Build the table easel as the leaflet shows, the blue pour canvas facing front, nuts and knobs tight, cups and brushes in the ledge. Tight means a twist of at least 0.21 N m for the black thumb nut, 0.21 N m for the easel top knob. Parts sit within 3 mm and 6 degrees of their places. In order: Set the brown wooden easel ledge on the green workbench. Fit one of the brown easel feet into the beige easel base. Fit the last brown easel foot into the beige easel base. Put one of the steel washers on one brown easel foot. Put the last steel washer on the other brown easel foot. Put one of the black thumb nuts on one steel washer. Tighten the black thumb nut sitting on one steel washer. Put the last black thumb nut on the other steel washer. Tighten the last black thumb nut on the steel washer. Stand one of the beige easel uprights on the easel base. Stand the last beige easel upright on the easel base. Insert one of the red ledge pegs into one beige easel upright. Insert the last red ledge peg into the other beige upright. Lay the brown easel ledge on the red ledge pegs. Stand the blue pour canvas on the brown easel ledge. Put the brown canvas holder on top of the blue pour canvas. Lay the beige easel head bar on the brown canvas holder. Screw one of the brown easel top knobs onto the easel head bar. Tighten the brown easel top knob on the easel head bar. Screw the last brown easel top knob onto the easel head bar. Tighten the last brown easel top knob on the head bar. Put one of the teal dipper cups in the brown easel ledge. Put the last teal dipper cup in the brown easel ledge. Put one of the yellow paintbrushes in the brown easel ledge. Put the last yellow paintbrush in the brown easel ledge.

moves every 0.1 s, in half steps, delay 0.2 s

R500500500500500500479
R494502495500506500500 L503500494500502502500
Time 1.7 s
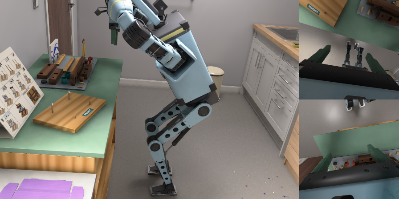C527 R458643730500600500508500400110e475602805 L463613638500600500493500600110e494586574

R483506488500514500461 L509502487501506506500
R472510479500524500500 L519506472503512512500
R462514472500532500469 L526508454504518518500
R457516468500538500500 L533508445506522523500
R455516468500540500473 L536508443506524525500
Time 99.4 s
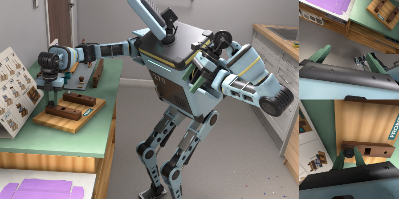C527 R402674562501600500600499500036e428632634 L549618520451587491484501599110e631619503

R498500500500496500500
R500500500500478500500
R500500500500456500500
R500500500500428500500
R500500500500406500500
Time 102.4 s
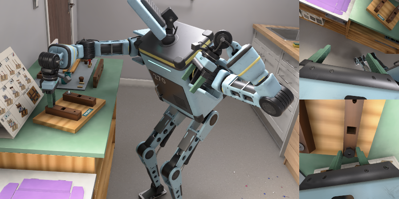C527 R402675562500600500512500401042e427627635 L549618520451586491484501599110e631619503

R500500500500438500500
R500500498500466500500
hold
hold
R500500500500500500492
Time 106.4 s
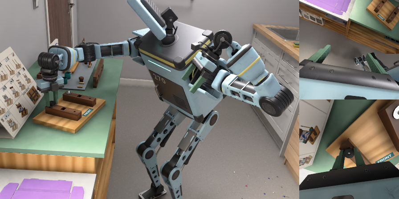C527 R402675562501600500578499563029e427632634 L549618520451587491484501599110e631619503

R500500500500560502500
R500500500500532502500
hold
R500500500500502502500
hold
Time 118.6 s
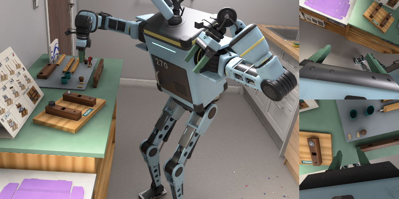C527 R420647645494600506495494600045e437606717 L549598520451587491484501599110e628602501

R490498580506462498500
R492498580504462498500
R494500580504462500500
R502500580504462500500
R508500578504462498500
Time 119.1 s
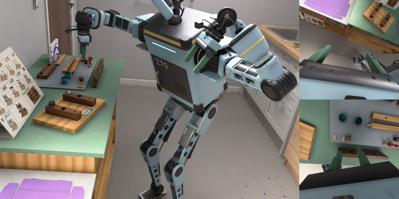C527 R416647667494599508460490591045e451605733 L549598520451587491484501599110e628602501

R512500576504462498500
R518500576506462498500e567496537
R524500576506464496500e569500535
R528498573506464496500e571498531 Le500500498
R532500573506462498500e579496528
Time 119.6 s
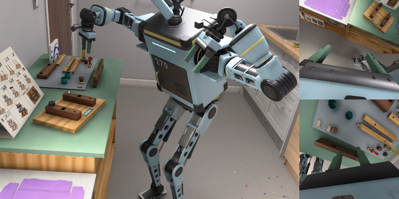C527 R418647688492599509431488571045e469602745 L549598520451587491484501599110e628602501

R534500573506462498500e581498524
R534500573504462496500e580500520
R532500573504462496500e580500516
R528502573506462498500e574500510
R522504572506462498500e566502507
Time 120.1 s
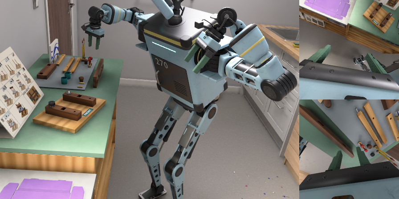C527 R426646708491599511411487543045e489602753 L549598520451587491484501599110e628601501

R513508570506462496500e552504503
R503510570506462496500
R493514570506462496500
R485518568506464496500
R477522566506464496500e502504500
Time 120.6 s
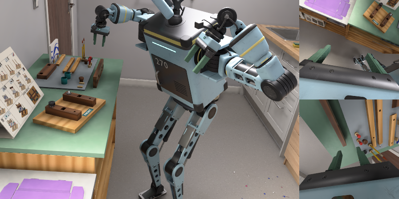C527 R430648728489599513401488508045e506602754 L549598520451587491484501599110e628602501

R469524565506462496500e490506500
R461526565506462496500e482504500
R459528565508462496500e476502501
R459528565508462498500e474504501
R457528563506462498500e470504499 Le502500502
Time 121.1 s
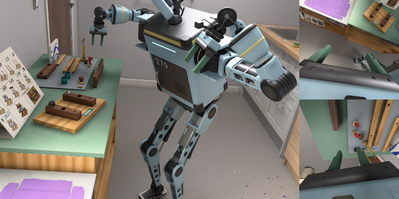C527 R423654745489598514404493474045e505603754 L549598520451587491484501599110e628602501

R457528565508462496500e462506497
R461532561508464496500
R469542547506472498500
R479556530504482500500
R490566514502492500500
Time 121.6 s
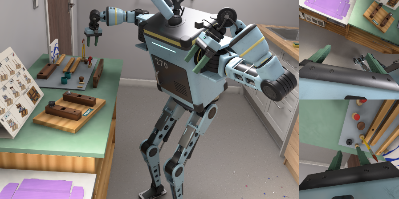C527 R411662762488598516418499442045e496604754 L549598520451587491484501599110e628602501

R496568504e490520498
R500554500
R500536498
R500518498
R500506498
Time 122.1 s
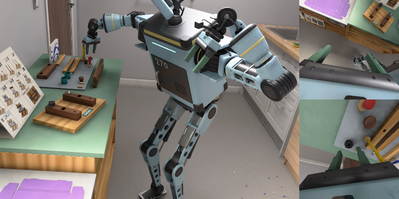C527 R408678767487598516423500436045e492608753 L549598520451587491484501599110e628602501

hold
R500500500
R500502500
R500508500
R500516500500500502500
R500524500
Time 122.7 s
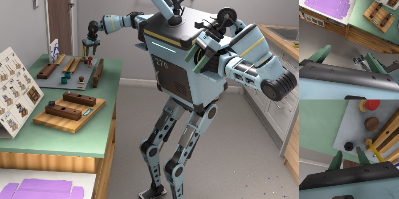C527 R408680766487598516423500436045e492608753 L549598520451587491484501599110e628602501

R500528500
R500526498
R500520500
R500510500e500510500
R500504500 Le502500500
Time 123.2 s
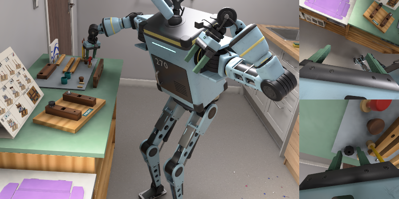C527 R408686766486598516423500436045e490609753 L549598520451587491484501599110e628602501

hold
R502500500500500500460
R500498500500500500460
R500500500500500500460
R500500500500500500471
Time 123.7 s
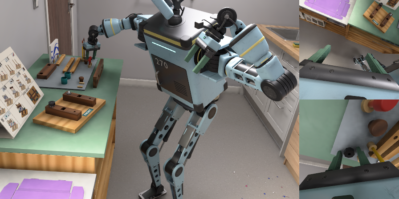C527 R408688766486598516423499436044e491611753 L549598520451587491484501599110e628602501

hold
hold
R500488500
R500472500
R500450500
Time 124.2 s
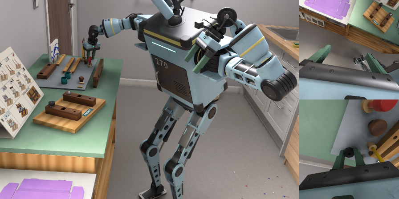C527 R408687766486598516423500436029e491611753 L549598520451587491484501599110e628602501

R500432500e512482502
R500424500e512486502 Le502500498
R500426496e510484502
R499436476498492498500e506484502
R499450448498484496500e502488500 Le500500500
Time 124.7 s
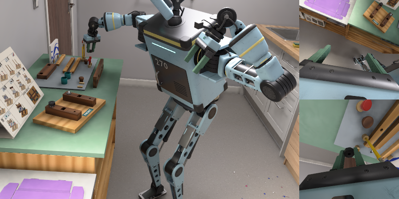C527 R408671766485598516423499436029e493607753 L549598520451587491484501599110e627602501

R498462420500476496500e500492500
R498472400500470496500e498494500 Le498504498
R498478394498468496500e488496498
R500484392498468496500e480496496
R500486390498466496500e478498496
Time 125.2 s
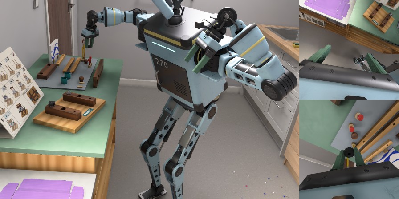C527 R409660747486598513437501422029e494604754 L549598520451587491484501599110e628601501

R500490390496466496500e470500495
R500494390496468496500e464502493
R500496390498468498500e456502489
R500498390498468498500e452502487
R500500390498468498500e448502485
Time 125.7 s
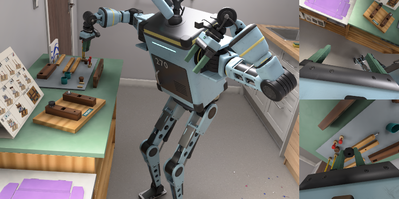C527 R410657718486599507463501407029e487603752 L549598520451587491484501599110e628602501

R500500390498468498500e440504479
R500500388498466498500e433502473
R500500390498466498500e431504469
R500502392498468500500
R500500390498468502500
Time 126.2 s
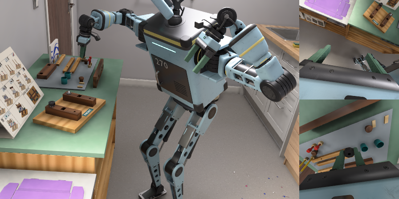C527 R410658688486599501494501400029e472604747 L549598520451587491484501599110e627602501

R500500392498468500500
R500500390498468500500
R500500390498466502500
R500500388496466502500
R500502390496468502500
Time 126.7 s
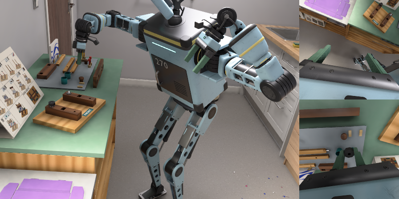C527 R411658659486599496524499403029e452605734 L549598520451587491484501599110e627602501

R500504392498468502500e438500423
R498506390498466502500e442500415
R498508390498468504500
R500516392498468504500
R500516392498468504500
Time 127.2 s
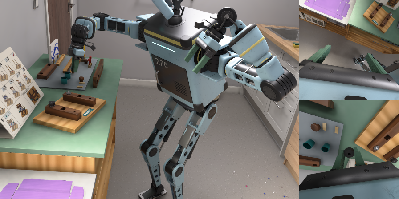C527 R412659629487599490552498415029e435607714 L549598520451587491484501599110e628602501

R498518394498468504500
R498518404498470506500
R498520418498474504500
R499524452498486502500e491504460
R500526484
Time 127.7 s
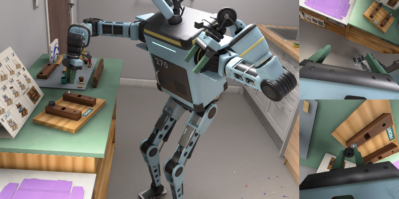C527 R412663601487598485574499433029e426610690 L549598520451587491484501599110e628602501

R500516498
hold
hold
hold
R500504502
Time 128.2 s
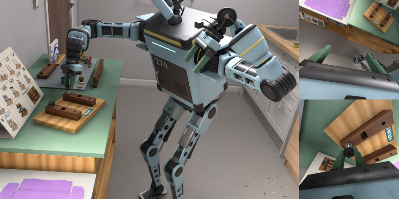C527 R412668597487598484577499436029e424612684 L549598520451587491484501599110e627602501

R500508502
R500512502500500502500
R500510500
R502506500
hold
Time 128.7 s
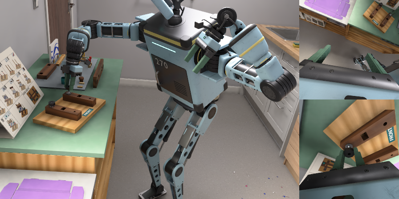C527 R412670597487598484577500436029e425612684 L549598520451587491484501599110e627602501

R500500500
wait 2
R500504500
R500508500
R498510500
R498510498
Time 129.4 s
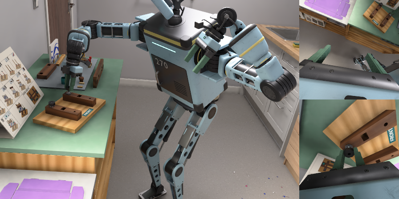C527 R413670597487598484577500436029e425613684 L549598520451587491484501599110e627602501

R500512498
R500512500
hold
hold
hold
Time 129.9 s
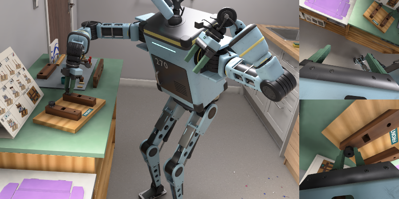C527 R412673597487598484577500436029e425614684 L549598520451587491484501599110e627602501

R500502500500500500513
hold
R500500500
hold
hold
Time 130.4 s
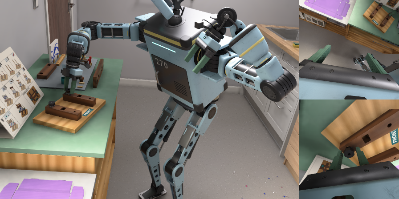C527 R412674597487598483577500436042e425614684 L549598520451587491484501599110e627602501

hold
R500500500508500492500
R500500500518500484500
R500500500522500482500
R500500500520500484500
R500500500512500490500
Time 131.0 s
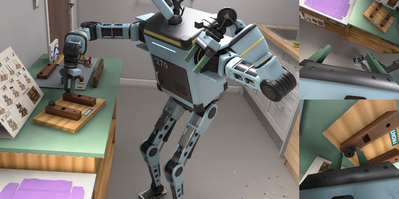C527 R412673597494599492577499436042e424614681 L549598520451587491484501599110e627602501

hold
R500500502
hold
R500500500500500500492
hold
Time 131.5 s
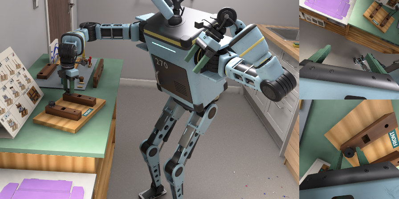C527 R413673597500600499577499436042e424613675 L549598520451587491484501599110e627602501

R500500500500500500492
hold
R500500500500500500492
hold
R500500500500502500492
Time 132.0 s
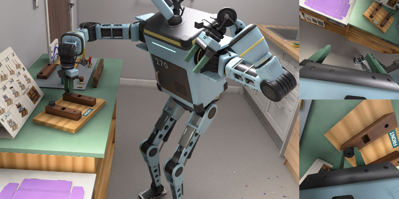C527 R413673597500600499577499436030e424613675 L549598520451587491484501599110e627602501

R500500500500520500500
R500500500500544500500
R500500500500572500500
R500500500500592500500
R500500500500602500500e500498500
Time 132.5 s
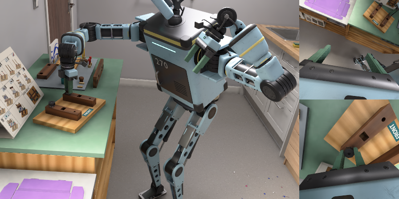C527 R413673597500600499560499420029e424614675 L549598520451587491484501599110e627602501

R500500500500604500500
R500500500500604500500
R500500500500604500500
R500500500498604500500
R500500500498604500500
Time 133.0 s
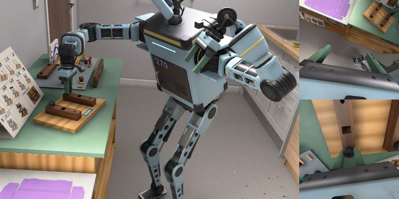C527 R413674597500600500471500404029e424614675 L549598520451587491484501599110e628602501

R500500500500604500500e500498500
R500500500498604500500
R500500498498604500500
R500500498500604500500
R500500500500604500500
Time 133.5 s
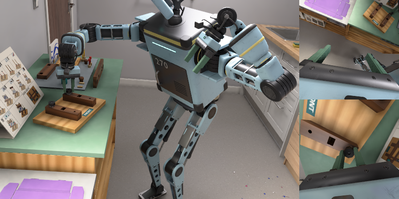C527 R413674597500600500405500469029e424615675 L549598520451587491484501599110e628602501

R500500500498604500500
R500500500500604500500
R500500500500604500500e500498500
R500500498500606500500
R498500500500604500500
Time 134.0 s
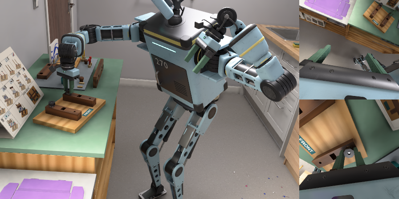C527 R413674597500600500420500560029e424617675 L549598520451587491484501599110e628602501

R498500500500604502500
R498500500500606500500
R498500500498606500500
R498500500500604502500
R498500500500604500500e500498500
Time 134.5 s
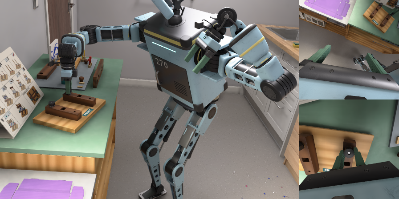C527 R413674597501600500504500600029e424618675 L549598520451587491484501599110e628602501

R498500500500602500500
R498500500500604502500
R498500500500602502500
R500500500500584500500
R500500500500560500500
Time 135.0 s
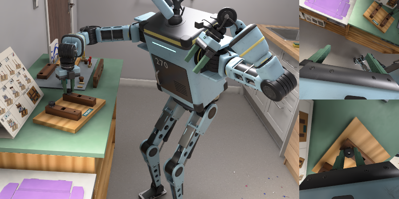C527 R413674597501600500584500554029e424619675 L549598520451587491484501599110e628602501

R500500500500532500500
hold
hold
R500500500500500500513
hold
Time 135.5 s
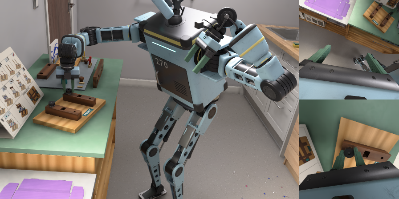C527 R413674597501600500598499520029e425620675 L549598520451587491484501599110e628602501

hold
hold
R500500500500496500500
R500500500500478500500
R500500500500456500500
R500500500500428500500
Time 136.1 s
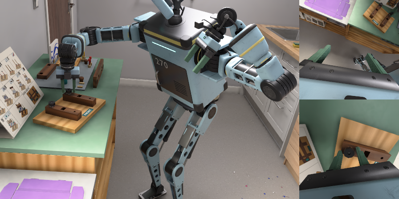C527 R413674597501600500598499521042e425620675 L549598520451587491484501599110e628602501

R500500500500406500500e498488502
R500500500500396500500
R500500500500394500500
R500500500500394500500
R500500500500394502500
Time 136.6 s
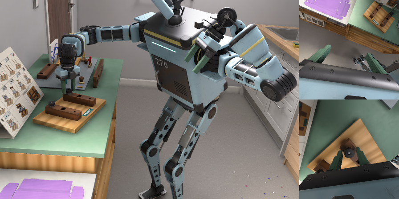C527 R413674597501600500562500578042e424618675 L549598520451587491484501599110e628602501

R500500500500394500500
R500500500500394500500
R500500500500394500500e498490500
R500500500500394500500
R500498500500396500500
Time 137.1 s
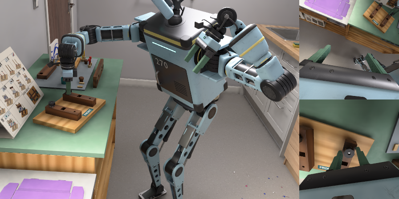C527 R413674597500600500470500595042e424618675 L549598520451587491484501599110e628602501

R500498500500394500500
R500500500500394500500
R500502500500394500500
R500500500500394500500e500492500
R500500500500394500500
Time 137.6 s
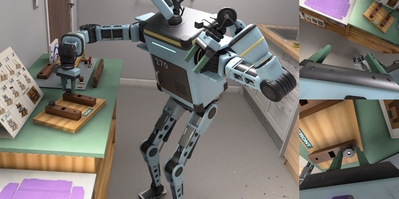C527 R413674597500600500404500528042e424616675 L549598520451587491484501599110e627602501

R500500500500394500500
R500502502500394500500
R500500500500394500500
R500500500500394500500
R500500500500394500500e498490498
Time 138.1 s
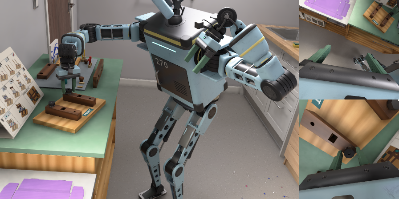C527 R413674597500600499424500435042e424615675 L549598520451587491484501599110e628602501

R498498500500394500500
R500498500500396500500
R500500500500396500500
R500500500500394502500
R500500500500396502500
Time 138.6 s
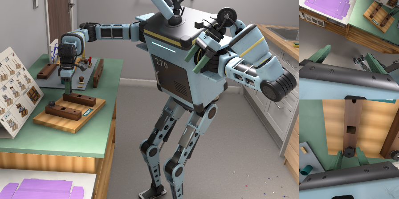C527 R413674597501600499511499401042e424614675 L549598520451587491484501599110e627602501

R500500500500414500500
R500500500502440500500
R500500500502468500500
R500500500500488500500
hold
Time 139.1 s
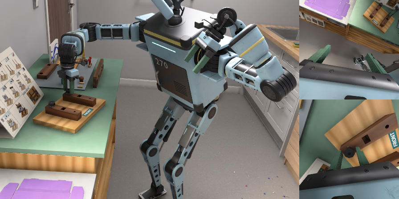C527 R413674597500600499580499440042e424614675 L549598520451587491484501599110e627602501

R500500500500500500492
hold
R500500498500502500492
hold
R500500500500500500492
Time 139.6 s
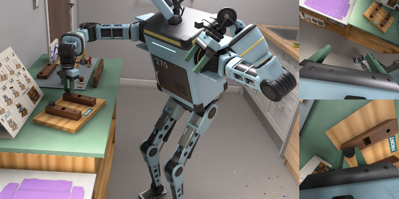C527 R413674597500600500584500445034e424614675 L549598520451587491484501599110e627602501

hold
R500500500500504500492
R500500500500522500500e500494500
R500500500500544500500
R500500500500572500500
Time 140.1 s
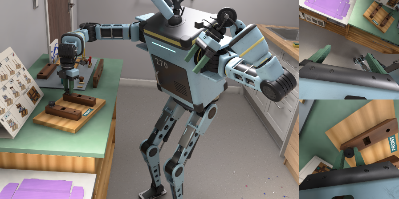C527 R413674597500600500583500444029e424614675 L549598520451587491484501599110e627602501

R500500500500596500500
R500500500500604500500
R500500500498606500500
R500500500498606500500e500498502
R500500500500606500500
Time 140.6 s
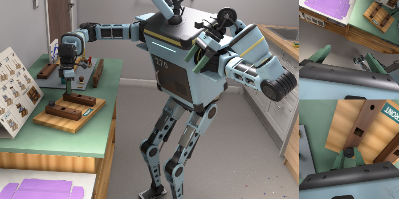C527 R413674597500600500527500404029e424614675 L549598520451587491484501599110e628602501

R500500500500606500500
R500500500498606500500
R500500500498606500500
R500500500500606500500
R500500500500606500500
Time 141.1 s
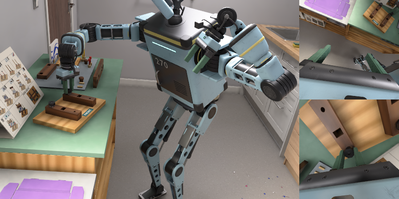C527 R413674597500600500436500423029e424615675 L549598520451587491484501599110e628602501

R500500500500606500500e500498500
R500500500500608500500
R500500500500606500500
R500500500500606500500
R500500500500606500500
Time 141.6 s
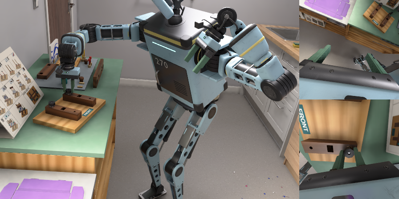C527 R413674597501600500401501511029e424616675 L549598520451587491484501599110e628602501

R500500500500606502500
R500500500500606502500e500500500
R500500500500606500500
R500500500500606500500
R500500500500604500500
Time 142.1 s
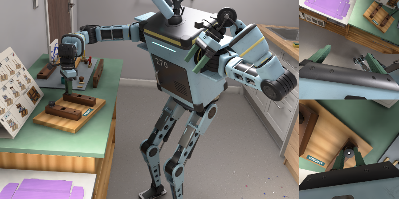C527 R413674597500600500454500589029e424617675 L549598520451587491484501599110e628602501

R500500500500606500500
R500500500500606500500
R500500500500606500500e500500500
R500500500500606500500
R500500500500602500500
